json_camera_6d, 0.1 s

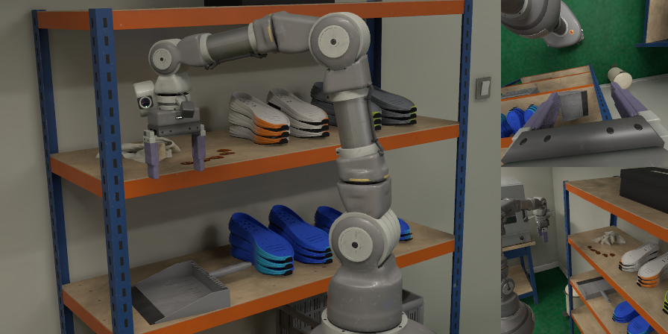R -150 3 1457, 3 97 22, -83 15 -54, 94. Camera 1603, -3 -97 -22
{"arm": {"position": [-0.150, 0.003, 1.457], "rotation": [0.564, 0.170, -0.808, -0.826, 0.147, -0.545], "gripper": 0.094}}

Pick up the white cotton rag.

{"arm": {"position": [-0.146, -0.004, 1.482], "rotation": [0.571, 0.199, -0.796, -0.821, 0.147, -0.552], "gripper": 0.094}}
